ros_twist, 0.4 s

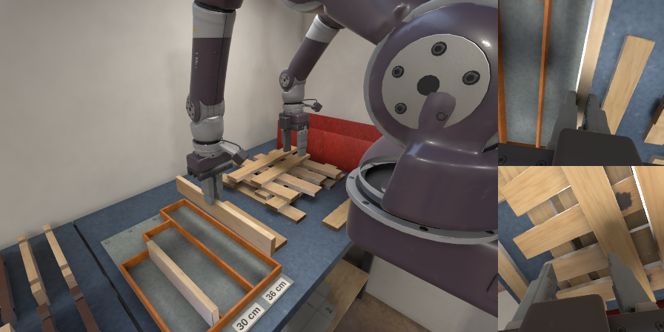R 476 -205 129, -13 4 -99, 96 -25 -14, 63. L 466 143 114, 2 0 -100, 0 -100 0, 13. Base. Camera 31 448 456, 64 -63 -44, -71 -71 -2

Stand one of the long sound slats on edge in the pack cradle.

right_twist: {linear: {x: 0.091, y: -0.075, z: -0.055}, angular: {x: -0.05, y: -0.28, z: 0.60}}
right_gripper: {position: 0.063}
left_twist: {linear: {x: 0.000, y: -0.001, z: 0.000}, angular: {x: 0.00, y: 0.00, z: 0.00}}
left_gripper: {position: 0.000}
cmd_vel: {linear: {x: 0.000, y: 0.000}, angular: {z: 0.000}}
